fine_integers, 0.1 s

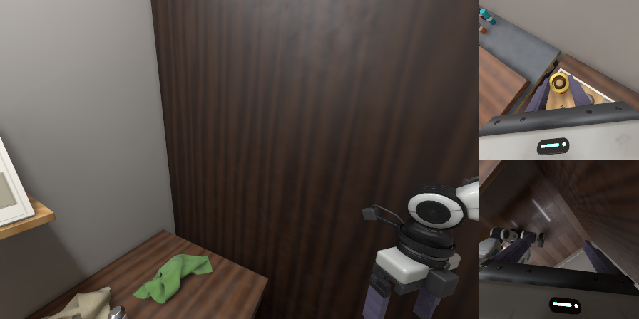R 328 -388 958, 0 0 -100, 0 -100 0, 128. L 15 884 931, 3 57 -82, 100 -4 1, 48. Base. Head -14 14. Camera 161 -23 1356, 94 -24 -25, -25 -97 0
32751,-38846,95786,31379,0,39,12800,1498,88402,93129,-19100,-18435,-6097,4782,0,0,0,-2501,2515

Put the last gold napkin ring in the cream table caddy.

32746,-38852,95785,31378,1,39,12800,1513,88405,92588,-19112,-18426,-6048,2984,-26,-1,0,-2501,2521
